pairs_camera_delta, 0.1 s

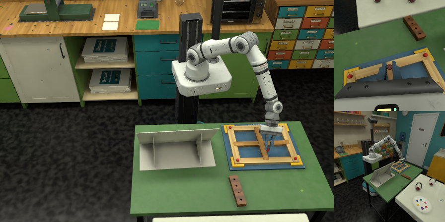R 546 200 1735, -11 99 8, -99 -11 13, 14. Base. Camera 1470, -1 -72 -70

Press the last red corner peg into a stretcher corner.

position x=+30 y=-31 z=+34 rotation rx=+0.5 ry=-1.5 rz=-1.3 grip=-14 | base forward=+0 left=+0 turn_left=+0.0
